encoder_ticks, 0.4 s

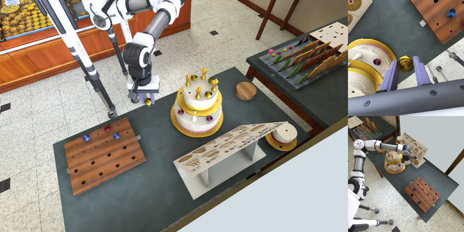R joints -40 107 90 106 73 86 -21, 705 -118 271, -1 1 -100, -70 -72 0, 29. Torso joints 686. Base. Camera 1110 -323 825, -42 35 -84, 68 73 -3
1592,3268,3071,3256,2881,3025,1806,29,686,0,0,2048

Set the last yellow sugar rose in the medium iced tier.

1489,3273,3065,3187,2870,3053,1878,26,686,0,0,2048
